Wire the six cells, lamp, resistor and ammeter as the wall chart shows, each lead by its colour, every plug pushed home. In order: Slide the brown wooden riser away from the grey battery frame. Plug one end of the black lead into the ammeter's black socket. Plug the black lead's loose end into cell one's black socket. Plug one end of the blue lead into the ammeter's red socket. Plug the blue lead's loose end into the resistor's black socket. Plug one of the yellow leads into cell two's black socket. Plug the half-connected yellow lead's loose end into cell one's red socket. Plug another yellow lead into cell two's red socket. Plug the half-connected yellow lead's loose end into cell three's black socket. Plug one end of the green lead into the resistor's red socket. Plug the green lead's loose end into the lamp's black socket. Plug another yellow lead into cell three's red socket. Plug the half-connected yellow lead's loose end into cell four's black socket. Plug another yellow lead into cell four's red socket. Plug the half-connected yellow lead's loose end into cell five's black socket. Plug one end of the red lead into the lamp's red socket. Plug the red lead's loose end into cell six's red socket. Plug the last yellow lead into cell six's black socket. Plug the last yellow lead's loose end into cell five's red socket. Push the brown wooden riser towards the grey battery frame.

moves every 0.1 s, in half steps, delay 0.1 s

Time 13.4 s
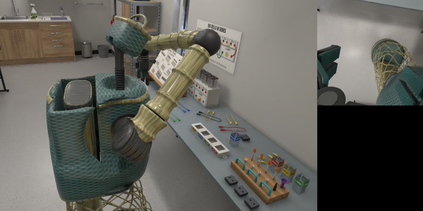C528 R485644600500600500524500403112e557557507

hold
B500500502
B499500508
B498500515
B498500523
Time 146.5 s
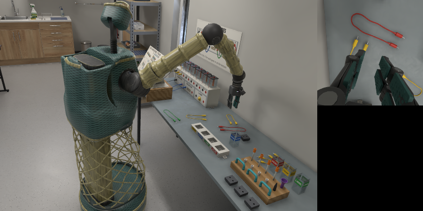C528 R652699643500600496401499485032e580565587

R551578506500518497500e544566535
R531564507500512497500
R514548505
R504524504
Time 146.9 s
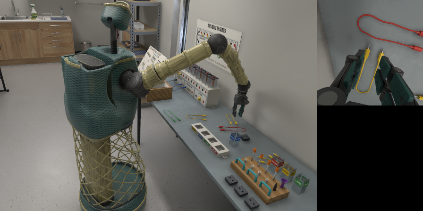C528 R663717644499600496400499499032e590579594

R499506504501500499500
hold
R499498501
hold
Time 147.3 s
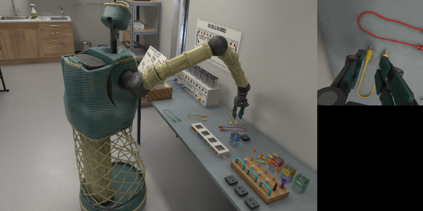C528 R663720645500600496400500499032e591581596

hold
R499498501
R500498503
R500498503
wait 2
R499514504500498500500
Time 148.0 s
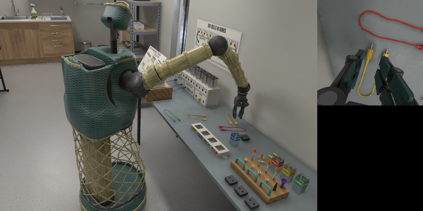C528 R664720645500600496400500499032e591581596

R499532510
R501542511500496500500
R502544513
R500538508500498500500e515528508
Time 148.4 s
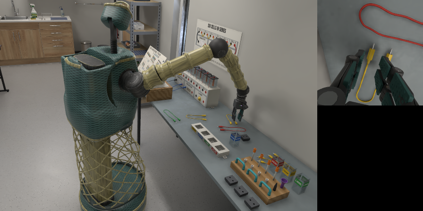C528 R664727647500600496400500497032e593585599

R499528504500498500500
R499524501
R499524501
R499514501
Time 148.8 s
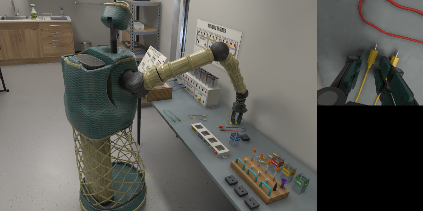C528 R664733648500600496400500496032e596590601

R497512500500500500467
R497512500
hold
R497512500
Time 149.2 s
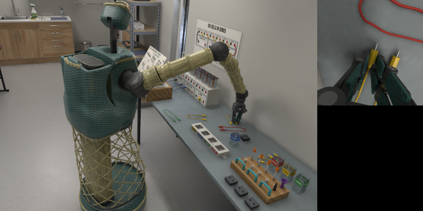C528 R664734648501600497400501496012e596590600

hold
R499512499
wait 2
R497506500497500500510
R496500502
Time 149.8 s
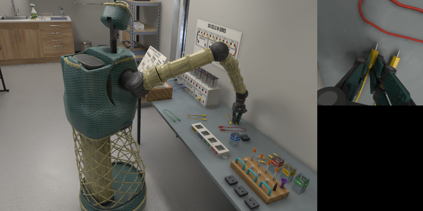C528 R664734648501600497400501496012e596590600

R496506502
R499512501
R499512501499500501490
R499512501499500501490
